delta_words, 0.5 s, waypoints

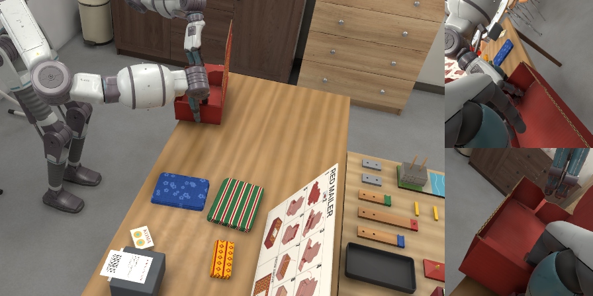R -10 1022 1331, 9 100 -2, 14 0 99, 6, tips 24 38 152, 29 61 154, 6 69 151. L -18 925 1531, 36 93 -5, 14 -1 99, 22, tips 21 -37 153, 30 -79 154, 6 -79 154. Base. Camera 1050, 5 66 75, 100 -8 0

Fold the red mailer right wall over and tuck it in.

R left 2 down 5 ccw 1 tipleft 2 close 6t498526491i499477489m500500500 L left 47 up 3 near 109 tipleft 2 open 1t500500500i500500500m500500500 B500500500
